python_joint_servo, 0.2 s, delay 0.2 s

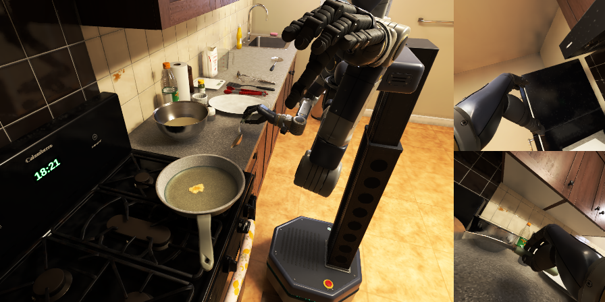R joints 51 34 -132 108 -74 -88 105, 443 -51 1001, 88 4 -48, 48 -15 87, 8, tips 15 34 124, 22 57 125, 4 59 125, -12 58 121, -27 55 109. L joints 81 81 9 97 17 -83 6, 202 703 1485, 50 73 -47, -1 -54 -84, 96, tips 15 12 123, 21 -106 124, 4 -106 125, -13 -107 122, -28 -104 102. Torso joints 631. Camera 180 1027 1591, 26 -78 -57, -95 -31 -1
right.servo_j([0.889, 0.591, -2.298, 1.886, -1.287, -1.531, 1.830])
right.gripper.move(0.008)
right.move_thumb(0.015, 0.034, 0.124)
right.move_index(0.022, 0.057, 0.125)
right.move_middle(0.004, 0.059, 0.125)
right.move_ring(-0.012, 0.058, 0.121)
right.move_little(-0.027, 0.055, 0.109)
left.servo_j([1.411, 1.420, 0.159, 1.687, 0.304, -1.451, 0.107])
left.gripper.move(0.096)
left.move_thumb(0.015, 0.012, 0.123)
left.move_index(0.021, -0.106, 0.124)
left.move_middle(0.004, -0.106, 0.125)
left.move_ring(-0.013, -0.107, 0.122)
left.move_little(-0.028, -0.104, 0.102)
torso.move(0.631)

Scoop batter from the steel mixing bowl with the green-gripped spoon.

right.servo_j([0.823, 0.492, -2.176, 1.746, -1.345, -1.541, 1.848])
right.gripper.move(0.000)
right.move_thumb(0.018, 0.055, 0.116)
right.move_index(0.020, 0.043, 0.119)
right.move_middle(0.004, 0.056, 0.124)
right.move_ring(-0.012, 0.057, 0.120)
left.servo_j([1.411, 1.421, 0.160, 1.689, 0.304, -1.452, 0.107])
